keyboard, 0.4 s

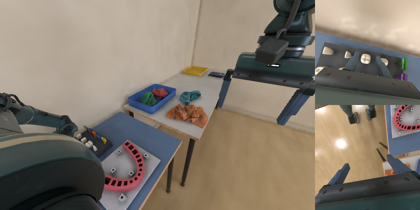R 219 152 230, 0 100 0, -82 0 58, 110. L -569 551 509, -47 83 29, 54 1 84, 48. Base. Camera 646, 0 52 85, 100 0 0

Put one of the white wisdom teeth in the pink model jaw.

L> f31
